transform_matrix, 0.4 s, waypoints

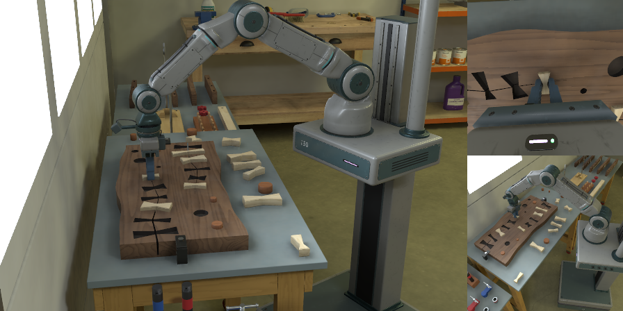R 649 -183 54, 0 0 -100, -40 -92 0, 14. Base. Camera 1357 1238 723, -54 -76 -36, -82 58 0
matrix: 0.917 -0.400 0.002 0.649 -0.400 -0.917 -0.004 -0.183 0.004 0.003 -1.000 0.054; gripper: 0.014
base: 0.000 0.000 0.000

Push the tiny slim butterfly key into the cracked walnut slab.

matrix: 0.917 -0.400 -0.010 0.649 -0.400 -0.917 -0.006 -0.183 -0.007 0.010 -1.000 0.053; gripper: 0.027
